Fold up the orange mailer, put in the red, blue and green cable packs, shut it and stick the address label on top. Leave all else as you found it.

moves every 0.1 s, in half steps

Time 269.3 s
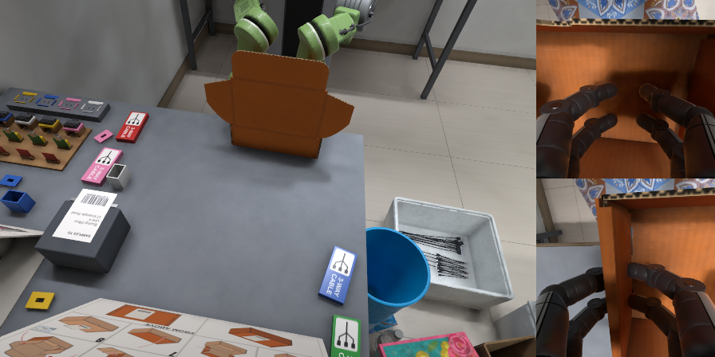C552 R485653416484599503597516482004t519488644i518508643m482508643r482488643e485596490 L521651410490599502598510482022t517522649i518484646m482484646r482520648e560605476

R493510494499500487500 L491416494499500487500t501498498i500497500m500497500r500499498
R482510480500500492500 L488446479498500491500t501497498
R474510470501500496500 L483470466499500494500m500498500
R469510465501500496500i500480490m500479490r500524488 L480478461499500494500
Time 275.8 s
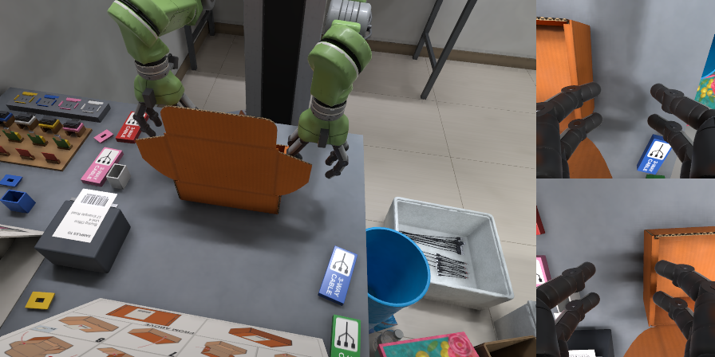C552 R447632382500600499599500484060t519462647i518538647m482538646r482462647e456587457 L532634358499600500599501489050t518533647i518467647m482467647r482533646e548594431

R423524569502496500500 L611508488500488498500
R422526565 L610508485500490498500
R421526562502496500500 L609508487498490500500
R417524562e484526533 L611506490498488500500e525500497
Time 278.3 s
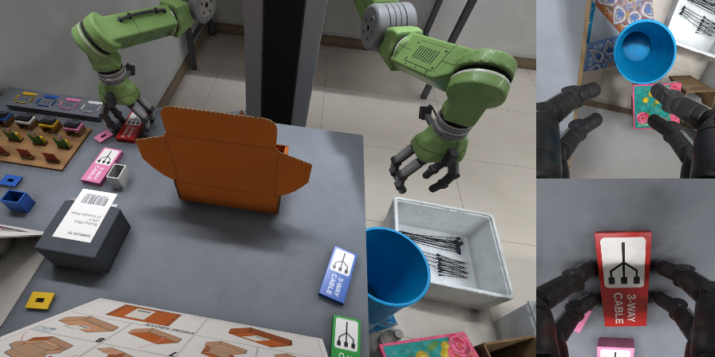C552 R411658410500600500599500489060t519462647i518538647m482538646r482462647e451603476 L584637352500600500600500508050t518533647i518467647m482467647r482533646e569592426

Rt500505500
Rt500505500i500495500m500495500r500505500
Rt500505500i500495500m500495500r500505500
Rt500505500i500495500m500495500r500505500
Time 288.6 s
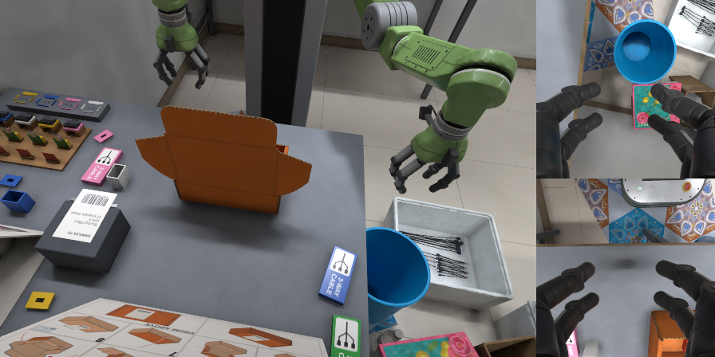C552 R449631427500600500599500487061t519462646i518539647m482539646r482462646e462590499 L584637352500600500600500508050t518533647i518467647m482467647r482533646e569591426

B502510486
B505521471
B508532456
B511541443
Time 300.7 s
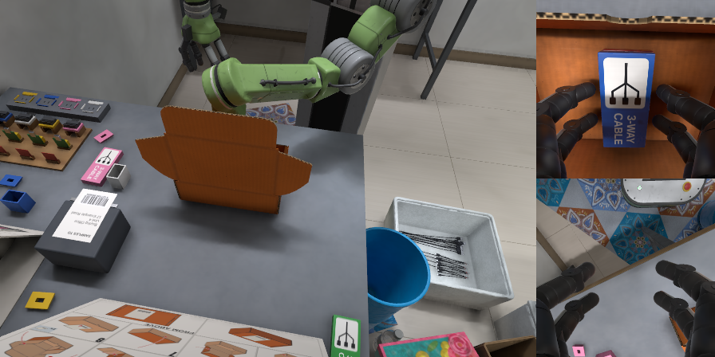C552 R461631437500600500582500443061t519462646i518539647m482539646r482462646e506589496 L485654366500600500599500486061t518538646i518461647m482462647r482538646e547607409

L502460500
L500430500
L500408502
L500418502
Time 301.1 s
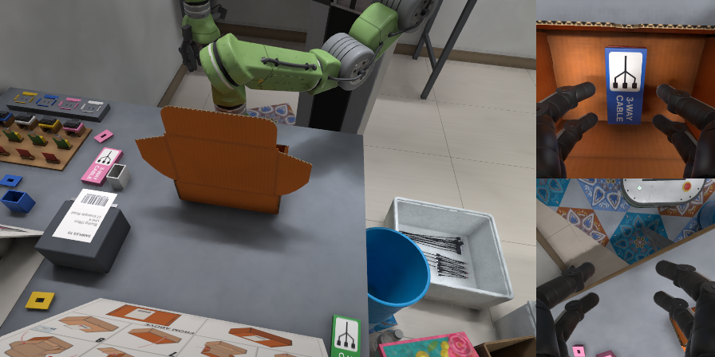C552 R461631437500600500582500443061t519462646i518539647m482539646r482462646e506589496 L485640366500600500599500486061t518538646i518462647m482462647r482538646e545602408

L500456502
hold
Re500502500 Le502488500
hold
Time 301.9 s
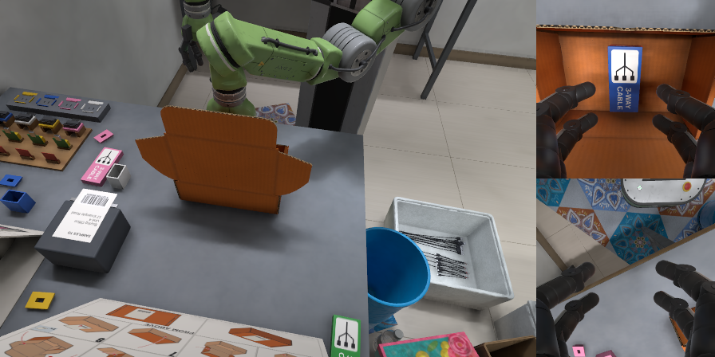C552 R461631437500600500582500443061t519462646i518539647m482539646r482462646e506590496 L487635366500600500599500486061t518538646i518462647m482462647r482538646e546598408

L606502491496502501500
L619500491496502501500
L619500489496502499500
L615502488496504499500
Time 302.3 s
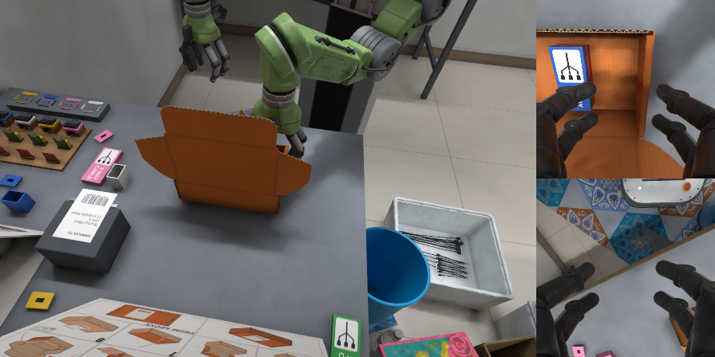C552 R461630437500600500582500443061t519462646i518539647m482539646r482462646e506590496 L510634364498600496599501484060t518538647i518462647m482462647r482538646e562602414

L614504484496504499500
L615504478494502499500
L612506465495502497500
L605508451495502497500
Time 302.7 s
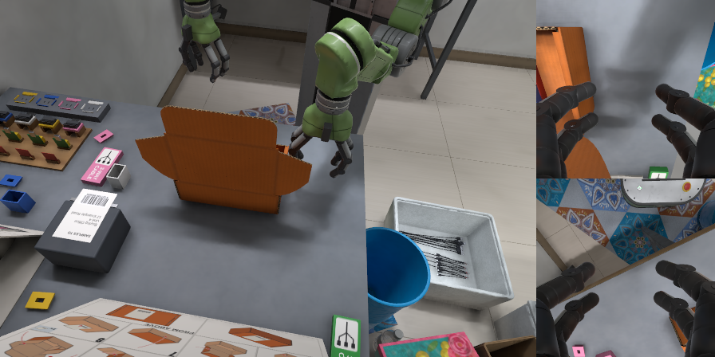C552 R461630437500600500582500443061t519462646i518539647m482539646r482462646e506590496 L531634360497600493598502482060t518538647i518462647m482462647r482538646e574604421

L589510431494502499500
L566512412492502498500
L541512396492500500500
L521514388494500501500
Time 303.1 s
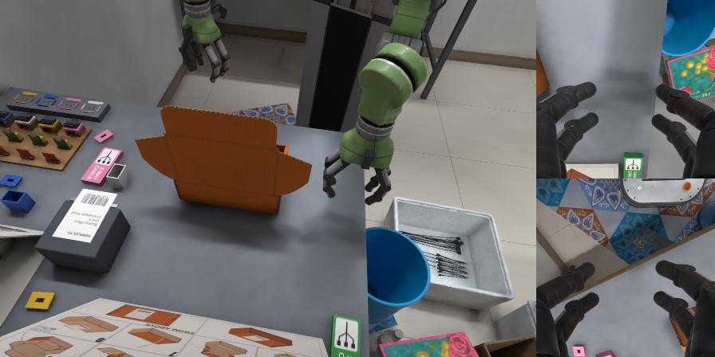C552 R461630438500600500582500443061t519462646i518539647m482539646r482462646e506590496 L547636344497599489598501481060t518538647i518462647m482462647r482538646e575605414

L507514385494500499500
L497514383494500499500
L491512383
L486510384
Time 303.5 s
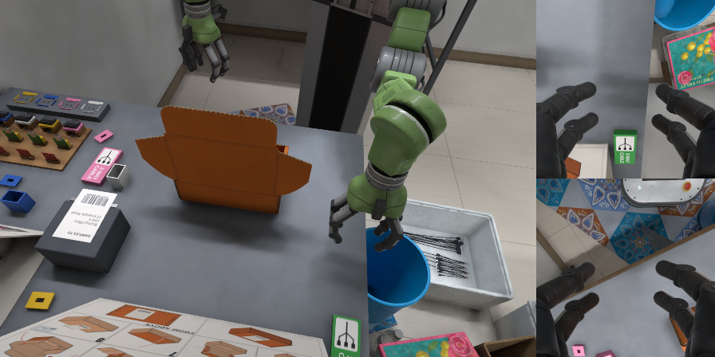C552 R461630437500600500582500443061t519462646i518539647m482539646r482462646e506590496 L548639317498599487598500481060t518538647i518462647m482462647r482538646e571602395

L480510385498498502500
L478512385500498500500
L479516391
L480520404
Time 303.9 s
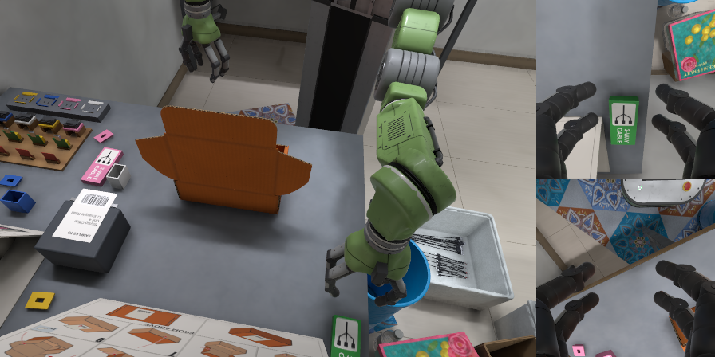C552 R461630437500600500582500443061t519462646i518539647m482539646r482462646e506590496 L544642293498599489598500481060t518538647i518462647m482462647r482538646e566590374

L483522418498500502500
L491514449
L496504479
hold
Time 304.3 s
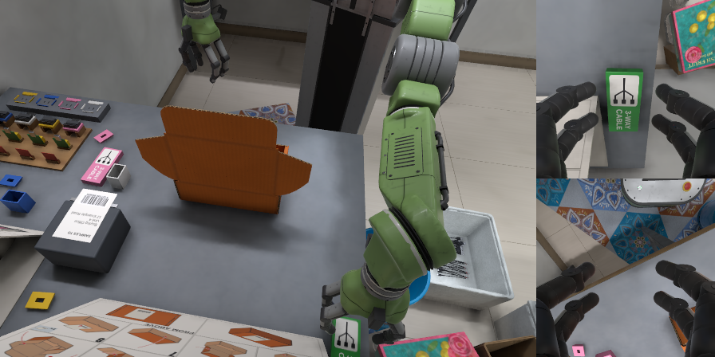C552 R461631437500600500582500443061t519462646i518539647m482539646r482462646e506590496 L542646282498599489598500481060t518538647i518462647m482462647r482538646e563578363

hold
hold
hold
hold
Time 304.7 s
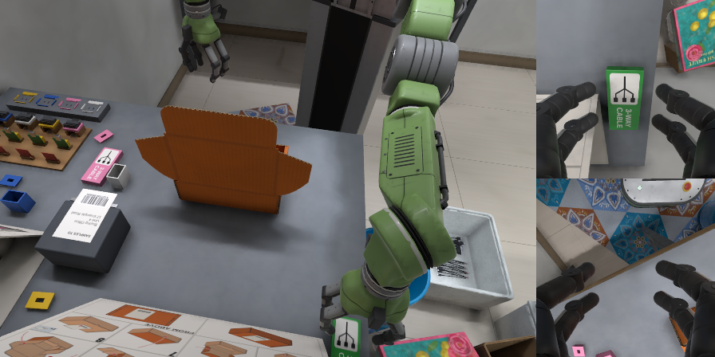C552 R461631437500600500582500443061t519462646i518539647m482539646r482462646e506590496 L542646282498599488598500481060t518538647i518462647m482462647r482538646e563578363

L498500500
hold
hold
L502500502
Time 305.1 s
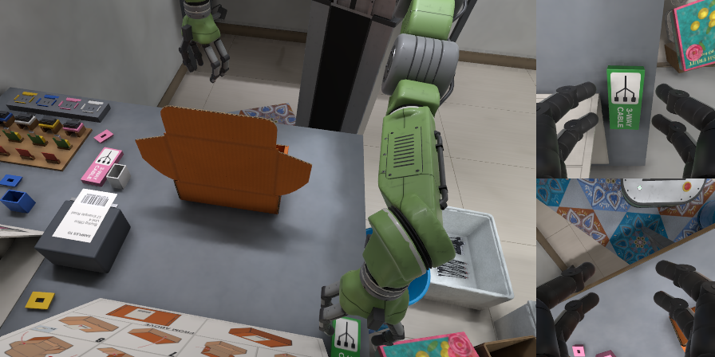C552 R461631437500600500582500443061t519462646i518539647m482539646r482462646e506590496 L541646282498599488598500481060t518538647i518462647m482462647r482538646e563578363

hold
L502512502
L501538504
L499552504500498500500
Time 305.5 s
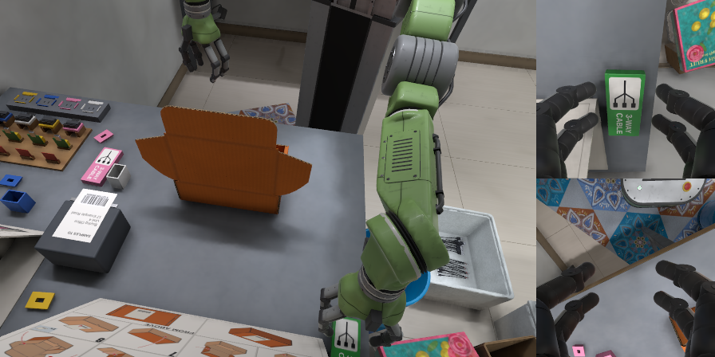C552 R461630437500600500582500443061t519462646i518539647m482539646r482462646e506590496 L542649282498599488598500481060t518538647i518462647m482462647r482538646e563578363

L500544502
L500530500
L500526500
L500522500
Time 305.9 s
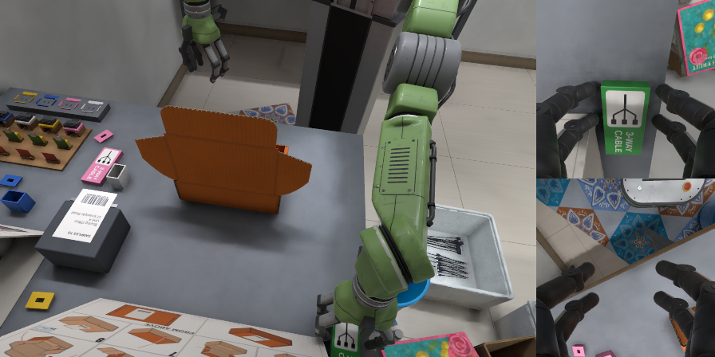C552 R461630437500600500582500443061t519462646i518539647m482539646r482462646e506590496 L541657282498599488598500482060t518538647i518462647m482463646r482538646e563576361

hold
hold
hold
Lt500495500i500505500m500505500r500495500
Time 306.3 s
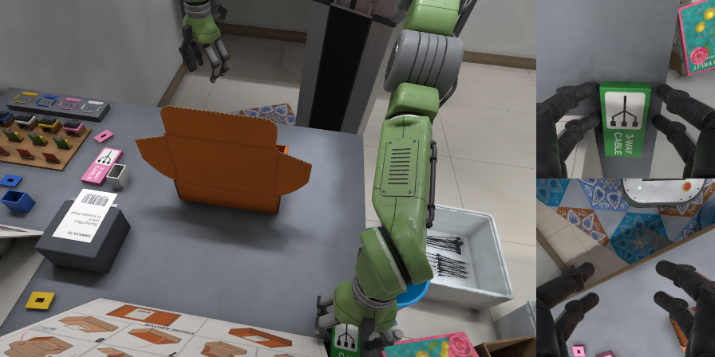C552 R461630437500600500582500443061t519462646i518539647m482539646r482462646e506590496 L541658282498599488598500482059t518538647i518462647m482464646r482537646e563575361

hold
Lt500495500i500505500
Lt500495500i500505500m500505500r500495500
Lt500495500i500505500m500505500
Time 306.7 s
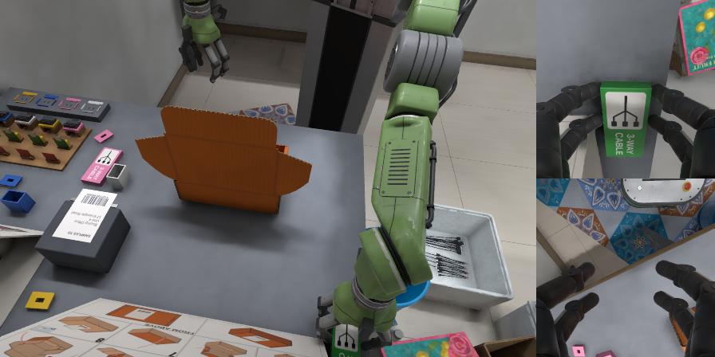C552 R461631437500600500582500443061t519462646i518539647m482539646r482462646e506590496 L541658282498599488598500482048t518532647i518467647m482468646r482532646e563575361

Lt500499500i500505500m500500501r500495500
Lt500496499i500505499m500505499r500495499
Lt500486496i500520495m500520494r500481495
Lt500477492i500532488m500534487r500469489
Lt500474491i500536486m500537485r500464486
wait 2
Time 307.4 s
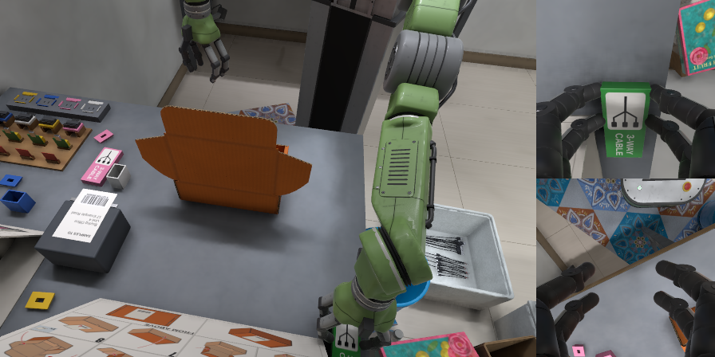C552 R461630437500600500582500443061t519462646i518539647m482539646r482462646e506590496 L541658282498599488598500482043t518529646i518470646m482471646r482529646e563575361

L503482507
L505462515
L509442535
L510430556
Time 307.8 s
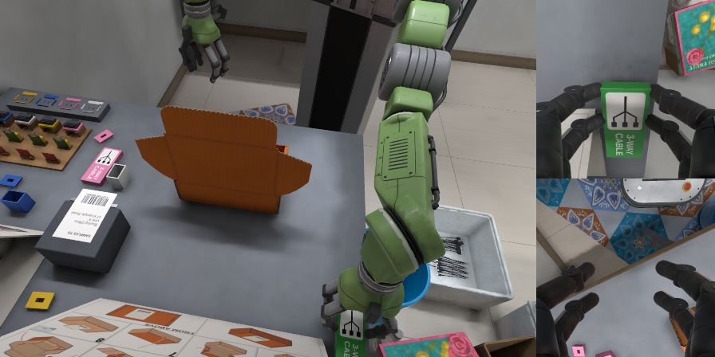C552 R461631437500600500582500443061t519462646i518539647m482539646r482462646e506590496 L543649286498599488598500482043t518529646i518470646m482471646r482529646e564584367

L511440578500502500500
L512458593
L511474601
L508480602
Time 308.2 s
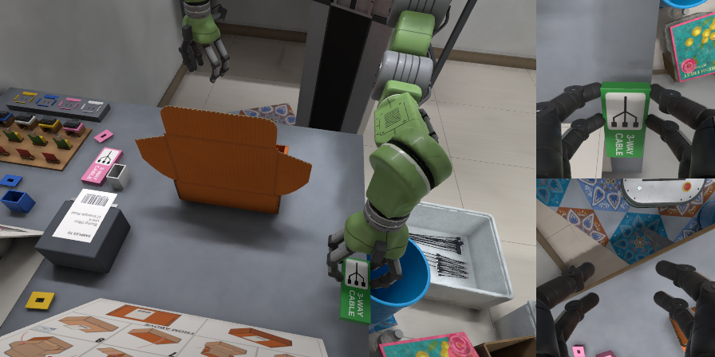C552 R461630437500600500582500443061t519462646i518539647m482539646r482462646e506590496 L545640305497599487598500481043t518529646i518470646m482471646r482529646e568597383

L505486606
L504490605504502499500
L502492605
L500492604
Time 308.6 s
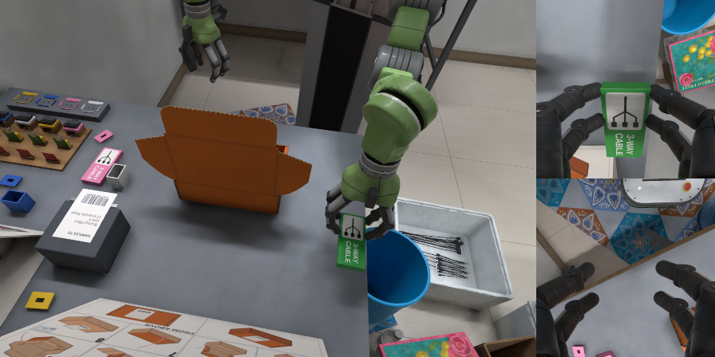C552 R461630437500600500582500443061t519462646i518539647m482539646r482462646e506590496 L546637324497599487598500481043t518529646i518470646m482471646r482529646e571604400

L499494606504500499500
L495498605
L491498605504500499500
L486498603
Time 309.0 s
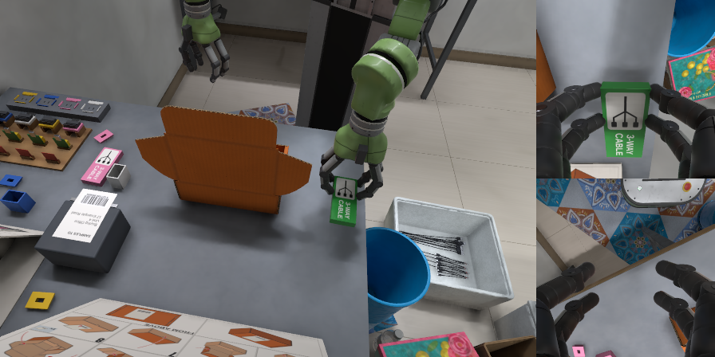C552 R461630437500600500582500443061t519462646i518539647m482539646r482462646e506590496 L544636349497599488598500481043t518529646i518470646m482471646r482529646e575606417

L472498598504500499500
L455500593
L436500578504498499500
L421500562
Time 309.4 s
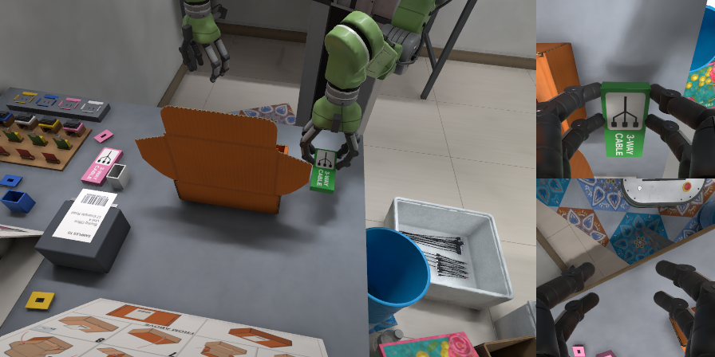C552 R461630438500600500582500443061t519462646i518539647m482539646r482462646e506590496 L534635367498599490598500482043t518529646i518470646m482471646r482529646e578606427

L407502543502498500500
L399502529500496502500
L396502518
L395500512500498502500
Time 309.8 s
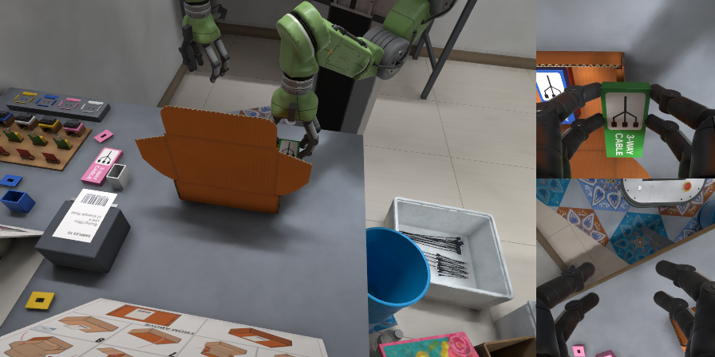C552 R461630437500600500582500443061t519462646i518539647m482539646r482462646e506590496 L513635372499599489599500484043t518529646i518470646m482471646r482529646e570606423

L396500508498498502500
L396500508498496502500
L394504507
L402506507
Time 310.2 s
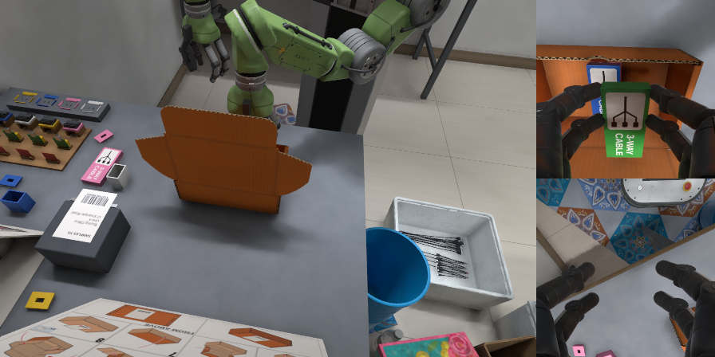C552 R461630437500600500582500443061t519462646i518539647m482539646r482462646e506590496 L491636374500599488599499486043t518529646i518470646m482471646r482529646e555605417

L438504505
L475500503499500504500
hold
hold
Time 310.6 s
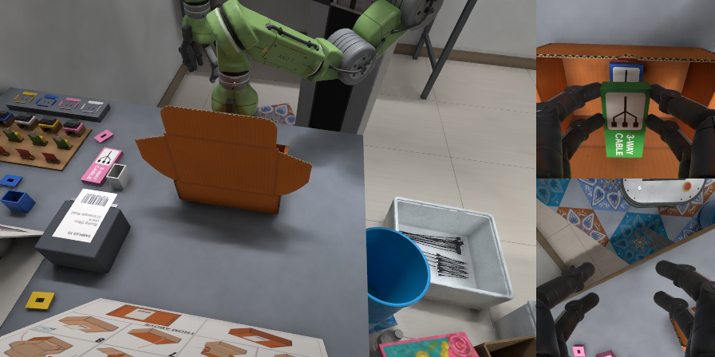C552 R461630437500600500582500443061t519462646i518539647m482539646r482462646e506590496 L486636374498599488599500486043t518529646i518470646m482471646r482529646e549605415

hold
hold
L500530500
L502554500e509520506
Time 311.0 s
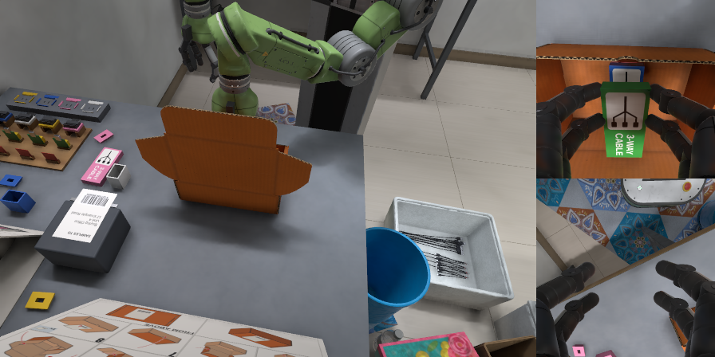C552 R461631438500600500582500443061t519462646i518539647m482539646r482462646e506590496 L486639374498599488599500486043t518529646i518470646m482471646r482529646e549606415

L502558500e513516507
L502546500
L502536502
L500526502
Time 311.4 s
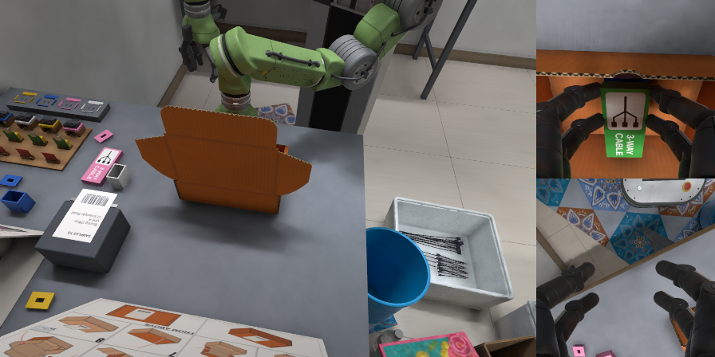C552 R461630437500600500582500443061t519462646i518539647m482539646r482462646e506590496 L486648374498599488599500486043t518529646i518470646m482471646r482529646e551609417

hold
hold
L502502500
hold
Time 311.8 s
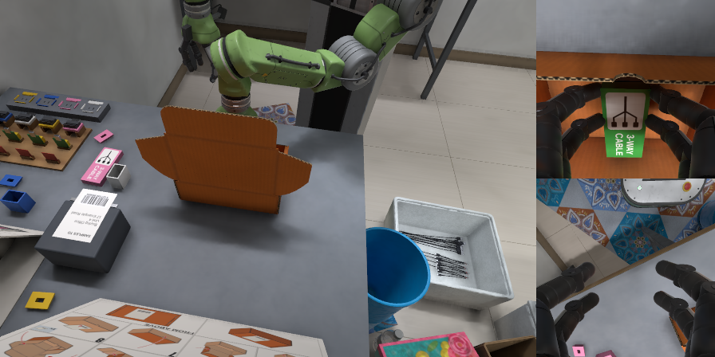C552 R461631437500600500582500443061t519462646i518539647m482539646r482462646e506590496 L486649374498599488599500486043t518529646i518470646m482471646r482529646e552610417

Lt500481494i500527492m500527491r500473491
Lt500494498i500509498m500510498r500490498
Lt500501500i500499500m500499500r500501500
Lt500501500i500499500m500499500r500501500
Lt500501500i500499500m500499500r500501500
Lt500502500i500499500m500499500r500501500
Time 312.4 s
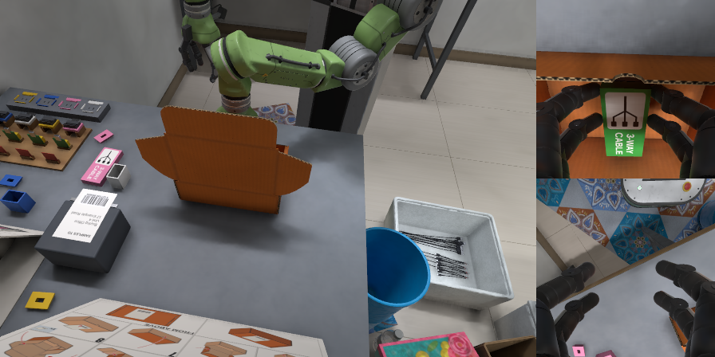C552 R461631437500600500582500443061t519462646i518539647m482539646r482462646e506590496 L486649374498599488599500486048t518532646i518467646m482468646r482532646e552610417

Lt500505500i500495500m500495500r500505500
Lt500508500i500493500m500493500r500507500
Lt500506500i500495500m500494500
Lt500503500m500497500
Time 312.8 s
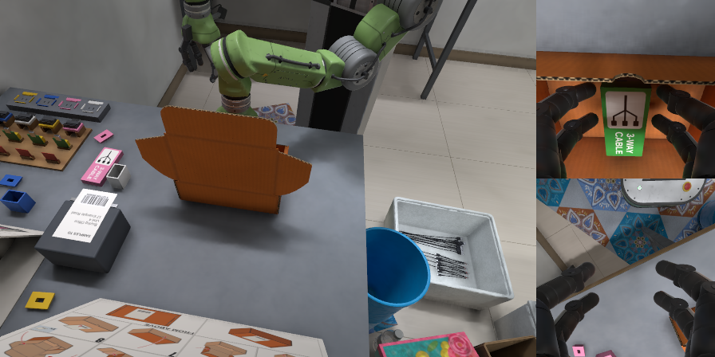C552 R461631437500600500582500443061t519462646i518539647m482539646r482462646e506590496 L486649374498599488599500486061t518539646i518462646m482462646r482538646e552610417

L500498500r500501500
L500480500
L502458500
L502432500
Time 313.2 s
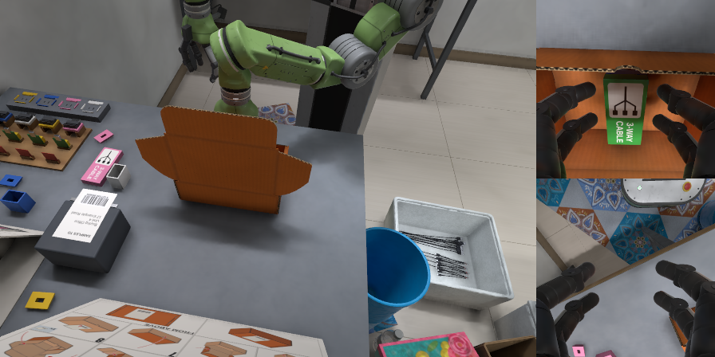C552 R461631437500600500582500443061t519462646i518539647m482539646r482462646e506590496 L486643374498599488599500486061t518539646i518462646m482462646r482538646e551608416

L500418500
L500442502
hold
L500500500
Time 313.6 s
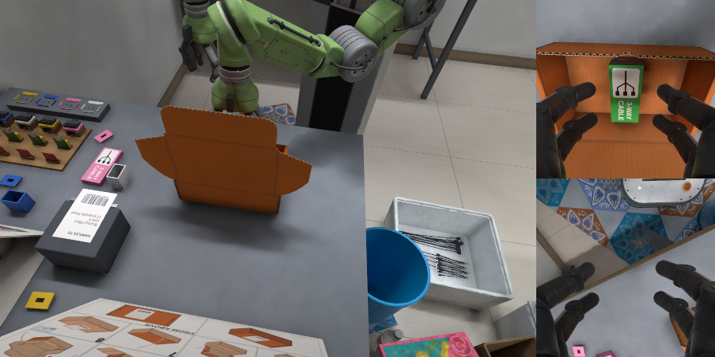C552 R461631438500600500582500443061t519462646i518539647m482539646r482462646e506590496 L486633374498599488599500486061t518539646i518462646m482462646r482538646e549603415

hold
B500499501
B501493508
B502483521
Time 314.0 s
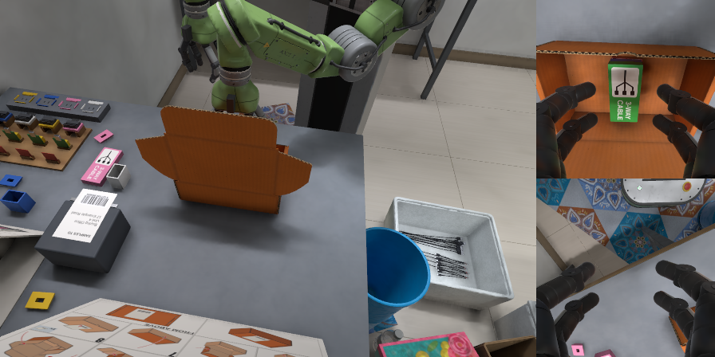C552 R461630437500600500583500444061t519462646i518539647m482539646r482462646e505590496 L486633374498599488599501488061t518539646i518462646m482462646r482538646e548603416

B504471536
B505460549
B507450561
B509445568
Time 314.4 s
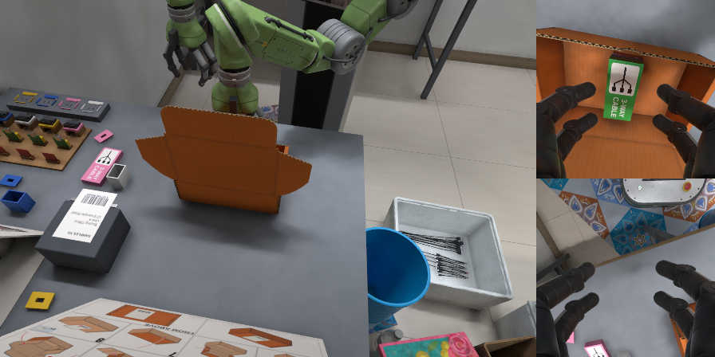C552 R452630431500600500590500457061t519462646i518539647m482539646r482462646e489590496 L487633373500599488600500503061t518539646i518462646m482462646r482538646e543603422

B510442572
B510442572
B509445569
L502502500 B508451562
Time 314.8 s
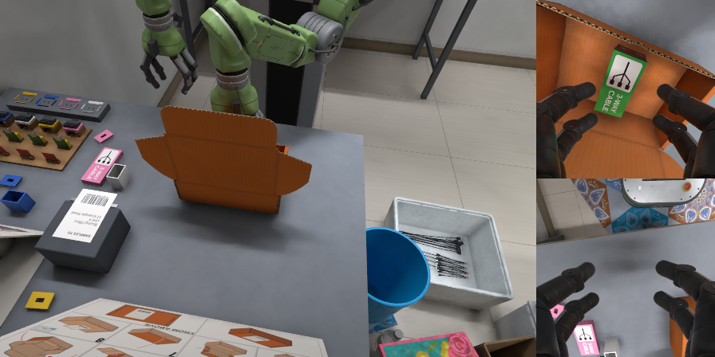C552 R442631422500600500597500474061t519462646i518539647m482539646r482462646e465590492 L487633371502599488598500521061t518539646i518462646m482462646r482538646e532603431

B506459552
B504469539
B502481523
hold
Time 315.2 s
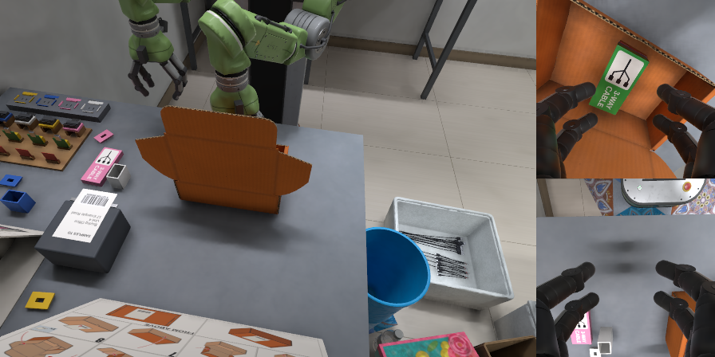C552 R437631415501600500599499486061t519462646i518539647m482539646r482462646e451590487 L487633370504599489595500532061t518539646i518462646m482462646r482538646e526603435

hold
hold
hold
hold
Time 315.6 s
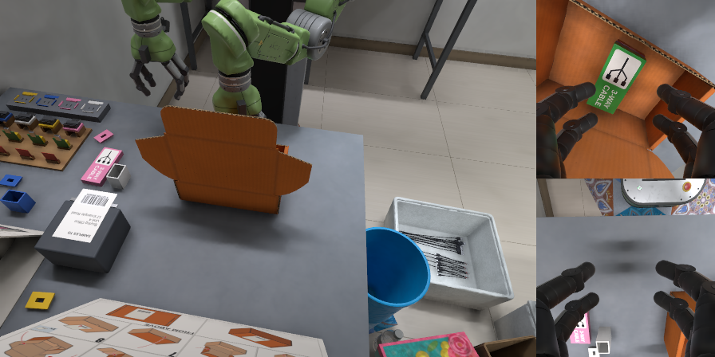C552 R438630415500600500599500486061t519462646i518539647m482539646r482462646e451590487 L489633370504599488595500533061t518539646i518462646m482462646r482538646e526603435

R499478475497484497500t500501500i500499500m500499500r500501500 L522470495498514502500t500499500i500501500m500501500r500499500
R501456449495468495500t500507500i500493500m500493500r500507500 L550440488498530502500t500493500i500507500m500507500r500493500
R504452437491456494500t500512500i500488500m500488500r500512500e486502431 L561436485497542503500t500488500i500512500m500512500r500488500
R503464439489450494500t500512500i500488500m500488500r500512500 L556450486497550503500t500488500i500512500m500512500r500488500
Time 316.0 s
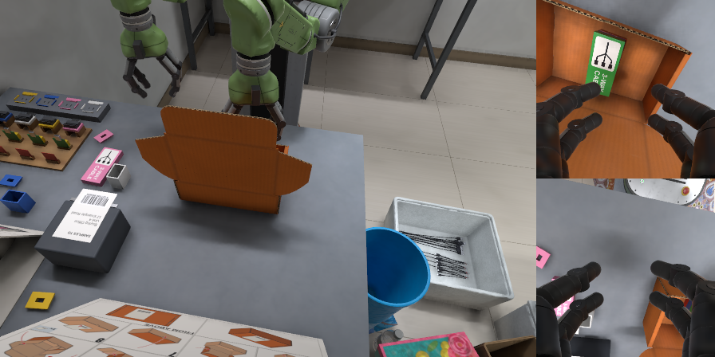C552 R438623405504600496599496511045t519470646i518531647m482531647r482469647e449588479 L497622367498599486599503510045t518531646i518469646m482469646r482531646e530598435

R501472439489446494500t500511500i500488500m500488500r500512500 L551458484495554503500t500489500i500511500m500512500r500488500
R501476441489446494500t500504499i500493499m500494499r500506499 L547458484495554503500t500496499i500506499m500506499r500494499
R503476441489448494500t500516495i500477492m500477492r500523492 L545462483495554503500t500485496i500522493m500522493r500478493
R502476443489448494500t500502500i500497500m500497500r500502500 L543464483495554503500t500497500i500503500m500502500r500497500
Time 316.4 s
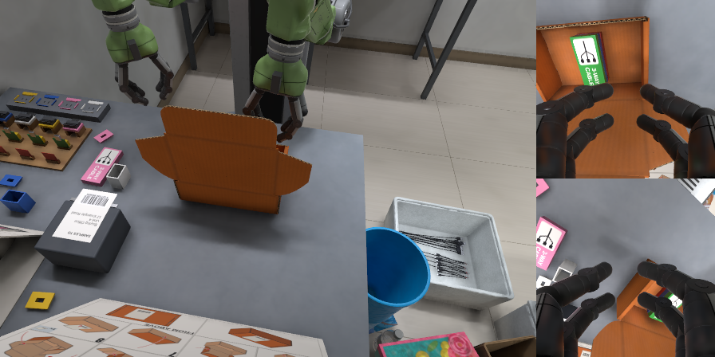C552 R438618393511599493590493544024t519479645i518520645m482520645r482480645e447587466 L505614364491598485597505475026t518522645i518480645m482480645r482520645e535592435

R504476444489448494500t500509498i500487496m500487496r500513496 L540468484495554503500t500492498i500512497m500512497r500488497
R502478445487448493500t500494503i500509504m500508504r500491504 L534470483495552503500t500505503i500492504m500492504r500508504
R502476445488448491500 L531474482495552503500
R500476445490446492500 L527476479493554503500
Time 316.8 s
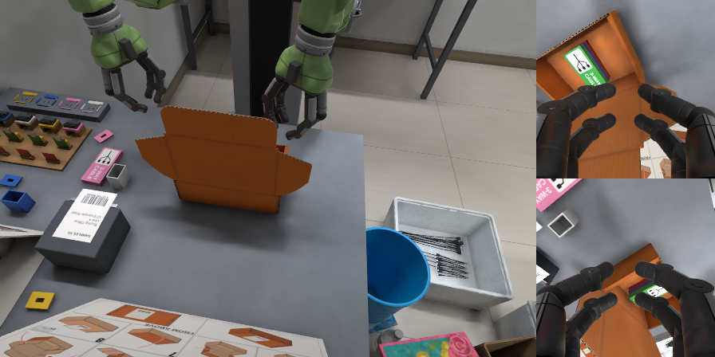C552 R439613381519598492566493575020t519481646i518517646m482517646r482483646e443583454 L513608360483598487580506440021t518519646i518482646m482482646r482518646e539586433

R500474445489446494500i500504501 L523478478493554503500m500497501
R502474443487448493500r500499500 L519480478495554503500i500499500r500501500
R502472443487448493500 L517484479495554503500
R503474439489450494500 L515486479495554503500
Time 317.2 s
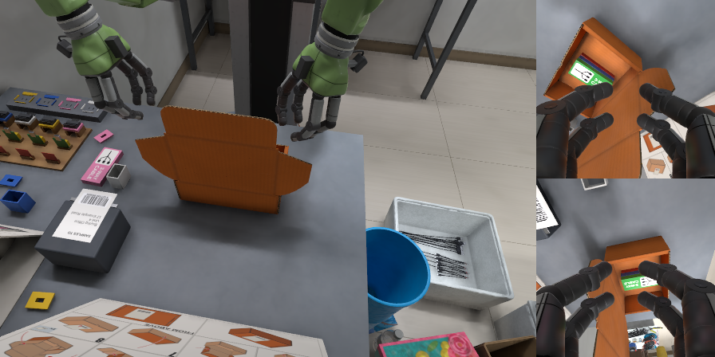C552 R439606367528596495527497596026t519479647i518521647m482521647r482479647e440576442 L517603355475597493545505411026t518521647i518479647m482479647r482521647e542579428

R506478426491464494500 L513488476495552505500
R510484416495482497500 L511490476495552505500
R509492442496494499500 L511492476493554505500
R504498480 L512496474493552503500
